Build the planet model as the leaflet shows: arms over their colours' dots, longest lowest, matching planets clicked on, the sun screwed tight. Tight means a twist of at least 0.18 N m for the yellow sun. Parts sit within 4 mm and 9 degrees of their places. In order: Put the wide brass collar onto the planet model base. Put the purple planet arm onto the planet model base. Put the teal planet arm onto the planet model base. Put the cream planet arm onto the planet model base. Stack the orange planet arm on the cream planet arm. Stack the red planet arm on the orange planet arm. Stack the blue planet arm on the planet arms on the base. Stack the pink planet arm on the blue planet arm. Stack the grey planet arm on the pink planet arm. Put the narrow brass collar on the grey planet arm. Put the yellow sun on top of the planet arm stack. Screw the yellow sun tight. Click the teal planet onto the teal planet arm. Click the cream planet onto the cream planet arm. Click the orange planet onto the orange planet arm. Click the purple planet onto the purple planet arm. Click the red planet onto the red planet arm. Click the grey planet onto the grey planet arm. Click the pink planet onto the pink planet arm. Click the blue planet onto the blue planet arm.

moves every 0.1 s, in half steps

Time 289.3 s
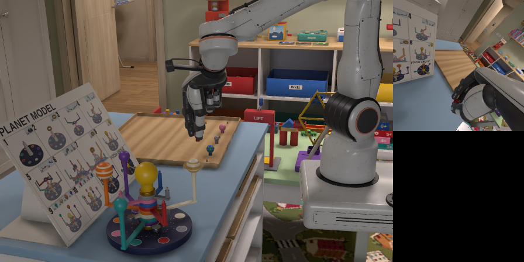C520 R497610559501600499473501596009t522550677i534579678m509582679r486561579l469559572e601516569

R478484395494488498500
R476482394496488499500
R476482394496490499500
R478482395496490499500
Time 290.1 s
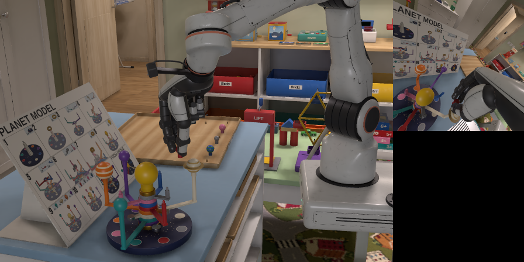C520 R487603513502600498458503590009t522550677i534579678m509582679r486561579l469559572e582520552

R478482395496490499500
R477482392496488499500
R477496399497488501500
R478522412497490501500
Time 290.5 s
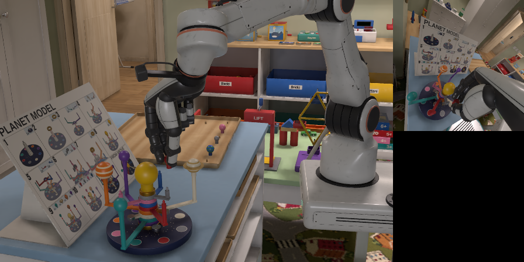C520 R482600490503600497451504587009t522550677i534579678m509582679r486561579l469559572e573527539

R484544435
R493552468
R497540493496498502500
R499518502
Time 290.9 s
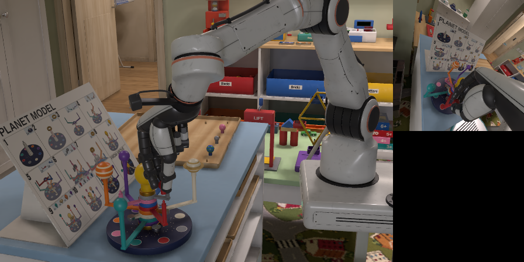C520 R480609481503600497449504586009t522550677i534579678m509582679r486561579l469559572e569532533

hold
Rt500514496i499495498m500492496
Rt499512497i499496499m500493497
hold
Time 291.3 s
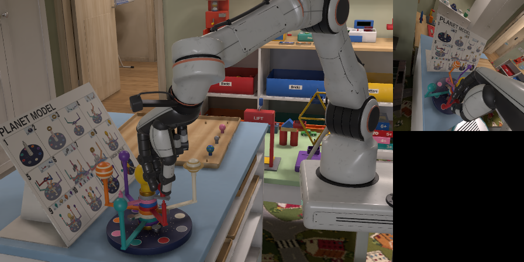C520 R480610481502600496448505585010t521550677i534580678m509582679r486561579l469559572e569531533

hold
hold
hold
R502498504
hold
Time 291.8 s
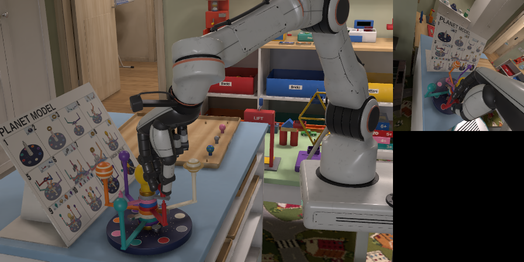C520 R480610481502600496448505585010t521550677i534580678m509582679r486561579l469559572e569531533

hold
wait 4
R503506502
R503514502
R503514502
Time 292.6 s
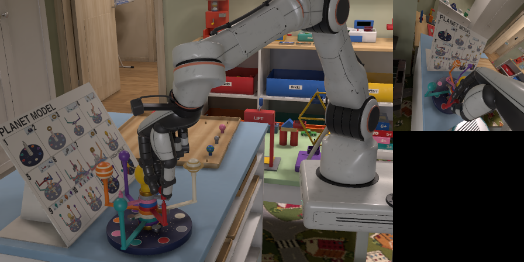C520 R480612481502600496448505585010t521550677i534580678m509582679r486561579l469559572e569531533

R503510502
R501508503
R501508503
R502506501
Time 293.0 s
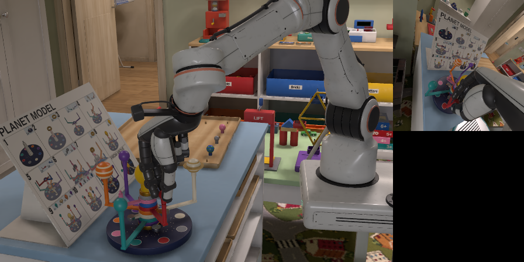C520 R480614481502600496448505585010t521550677i534579678m509582679r486561579l469559572e569531533

Rt500513496m499492496
Rt501514495i499495498m499491496
Rt501516495i499494498
Rt501517495m500491496
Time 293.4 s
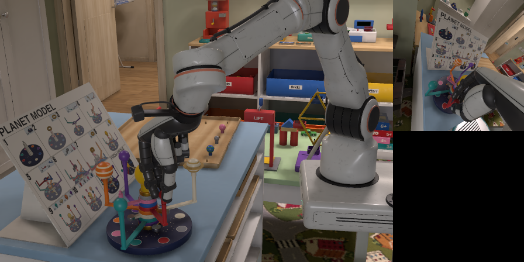C520 R480614481502600496448505585009t521550677i534579678m509582679r486561579l469559572e569532533

R502506504t500515495
R501514503t500516495
R501518503
R503522502
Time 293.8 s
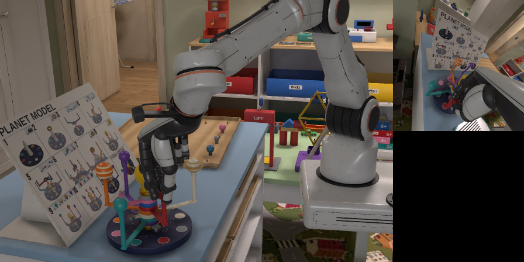C520 R480615481502600495448505585009t521549677i534578678m509581678r486561579l469559572e569532533

R503522502
R502520504t501517495i498494498
R502512504
R502504504
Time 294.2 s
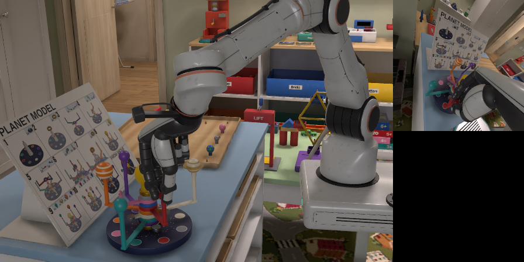C520 R480615481502600495448505585009t521549677i533578678m509581678r486561579l469559572e569532533

R502498504
R502494504
R502492504
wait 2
Rt500509498i499497499m500495498
Rt500499500i500499500m500499500
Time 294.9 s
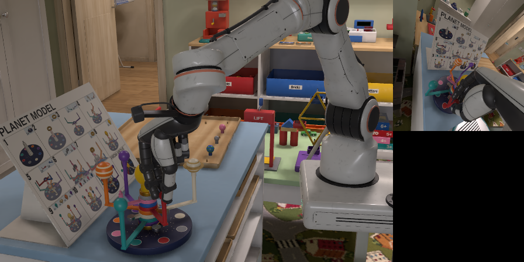C520 R480615481502600496448505585010t522549677i533579678m509581678r486561579l469559572e569532533

Ri500501500m500501500
Rt500499500i500502500m500502500
R502496501t500499500i500503500m500503500
Rt500498500i500503500m500503500
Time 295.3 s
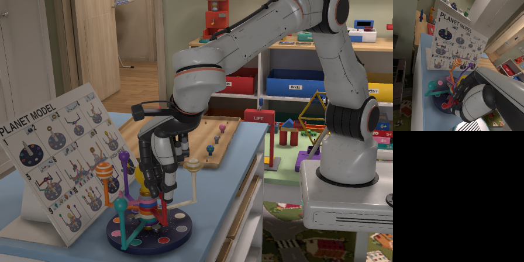C520 R480614481502600496448505585014t522547677i534581678m509583678r486561579l469559572e569531533

Rt500495499i500508499m500506499r500500504l501498504
Rt500497499r500498505l500498504
Ri500505500r500497510l501497508
Rt500501500l500499505
